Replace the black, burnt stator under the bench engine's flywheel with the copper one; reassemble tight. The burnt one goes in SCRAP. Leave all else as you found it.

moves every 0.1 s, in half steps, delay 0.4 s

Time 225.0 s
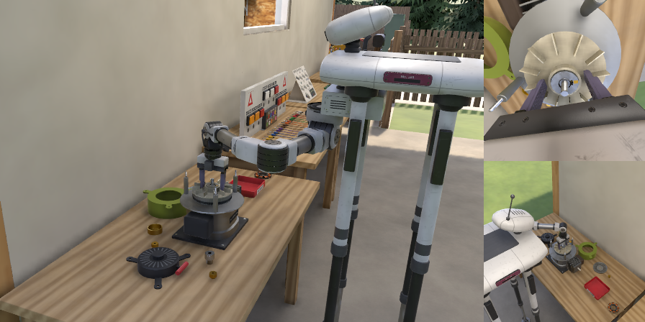C520 R478669645500600500594500465072e528607568

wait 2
R500484500
R500468500
R500450500
R500434500
R501412492
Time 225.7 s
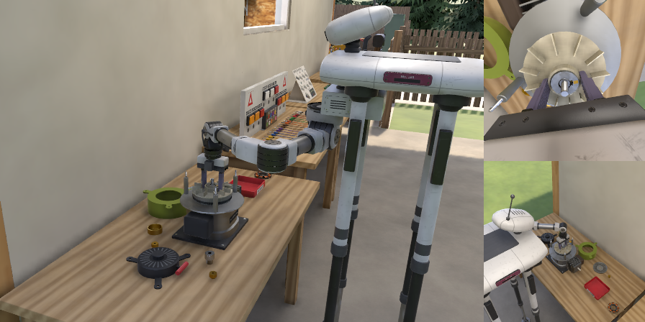C520 R478669645500600500594500465056e528607568

R500398479
R498412441
R496440402498500499500
R496470377
R496492368
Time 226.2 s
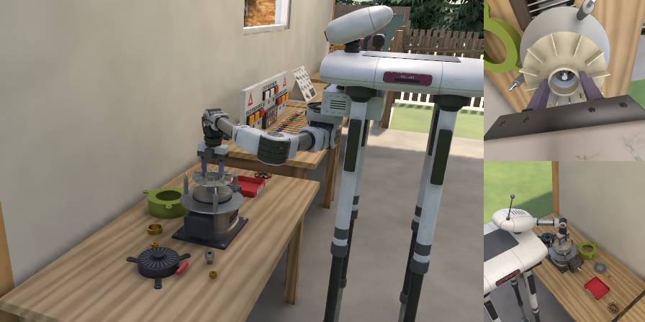C520 R478654645500600500594500465056e529599568

R495512366
R494522368
R494530370
R495536372
R494544374
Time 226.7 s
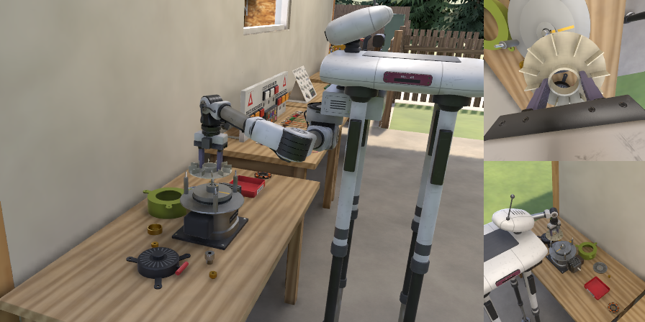C520 R477640620500600500594500465056e545595560

R494548376
R495554379
R495560381
R493568384
R494574389e506544500
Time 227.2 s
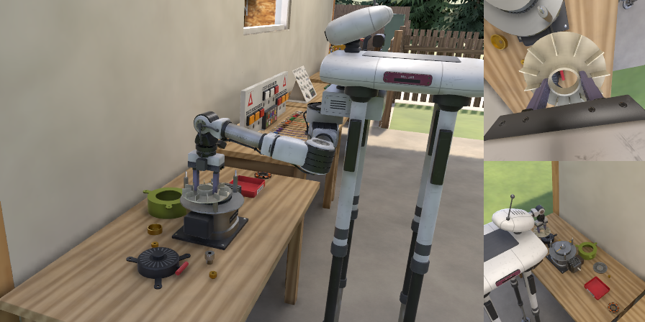C520 R475649585500600500594500465056e560602554

R493582397e499544502
R493590403
R492600413
R492608426
R494618448
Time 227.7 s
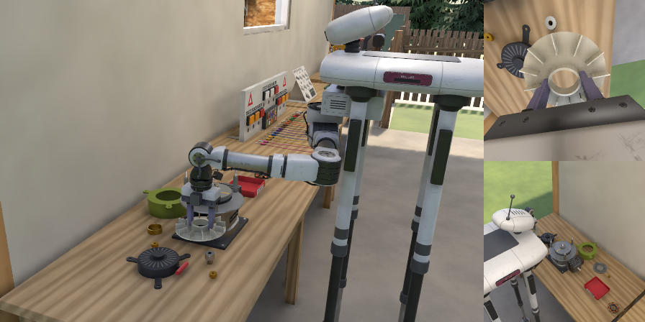C520 R474666554500600500593500465056e565611553

R496622467499500502500
R496606486
R495580496
R496550501
R497530501
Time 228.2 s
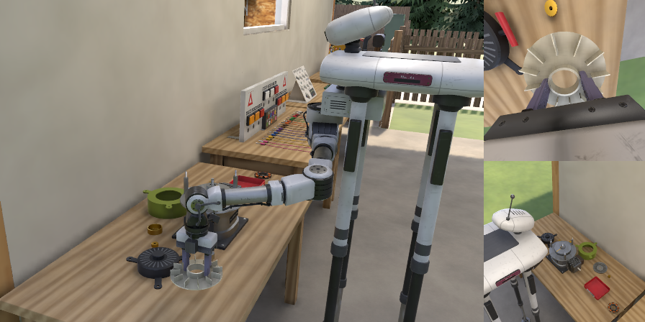C520 R473693533501600500593499464056e561623555

R499512502
hold
hold
R499506502500500500514
hold
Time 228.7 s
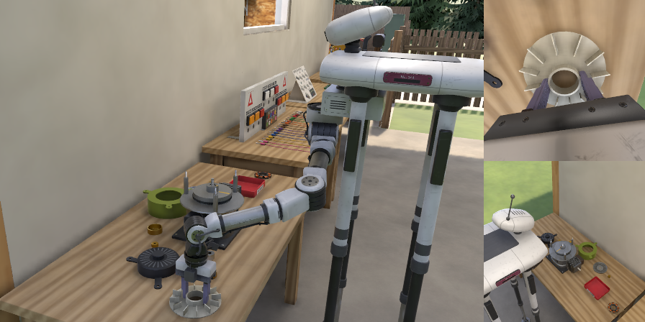C520 R473712531500600500593500464056e558632558

hold
hold
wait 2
R500494500
R500480500
R499458502
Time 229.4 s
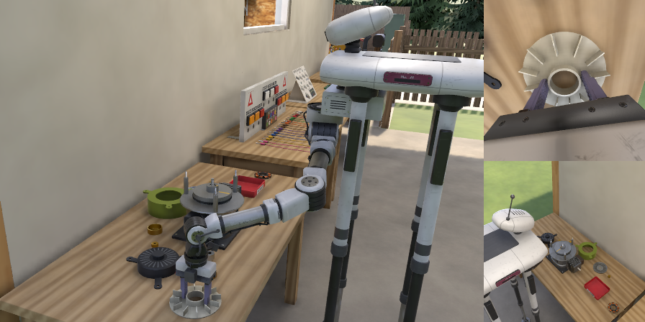C520 R473713531500600500593500464070e558632558

R499422515e516470488
R503394530500500500496
R503386556
R504392579
R505402596
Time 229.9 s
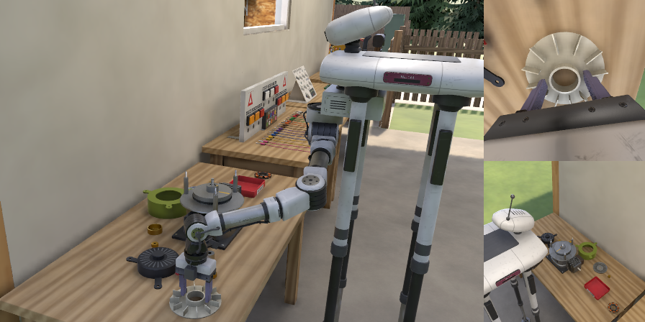C520 R473709531500600500593500464070e558630557

R506410605
R505418613e499468497
R504426619e494476500
R504434623
R506438626
